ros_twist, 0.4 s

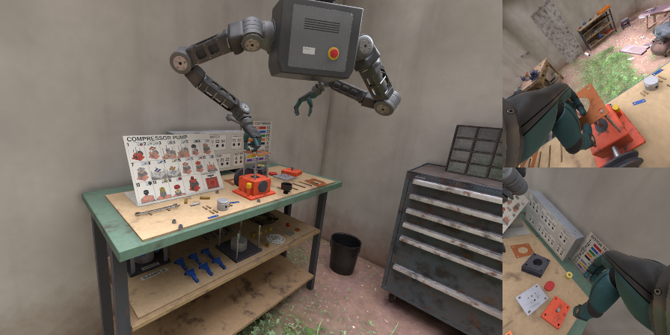R 365 -157 404, -1 0 -100, 65 76 0, 60, tips 15 9 124, 21 84 126, 4 85 125, -12 85 122. L 98 207 208, -4 -1 -100, 86 50 -3, 8, tips 17 -30 107, 18 -63 108, 6 -43 70, -10 -41 61. Base. Camera -1058 456 425, 95 -21 -24, -20 -98 6

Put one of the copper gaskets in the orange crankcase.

right_twist: {linear: {x: 0.000, y: 0.000, z: 0.000}, angular: {x: 0.00, y: 0.00, z: 0.00}}
right_gripper: {position: 0.060}
right_thumb: {thumb_x: 0.000, thumb_y: 0.000, thumb_z: 0.000}
right_index: {index_x: 0.000, index_y: 0.000, index_z: 0.000}
right_middle: {middle_x: 0.000, middle_y: 0.000, middle_z: 0.000}
right_ring: {ring_x: 0.000, ring_y: 0.000, ring_z: 0.000}
left_twist: {linear: {x: 0.000, y: -0.001, z: -0.024}, angular: {x: 0.00, y: 0.00, z: 0.00}}
left_gripper: {position: 0.005}
left_thumb: {thumb_x: 0.000, thumb_y: 0.000, thumb_z: 0.000}
left_index: {index_x: 0.000, index_y: 0.000, index_z: 0.000}
left_middle: {middle_x: 0.000, middle_y: 0.000, middle_z: 0.000}
left_ring: {ring_x: 0.000, ring_y: 0.000, ring_z: 0.000}
cmd_vel: {linear: {x: 0.000, y: 0.000}, angular: {z: 0.000}}
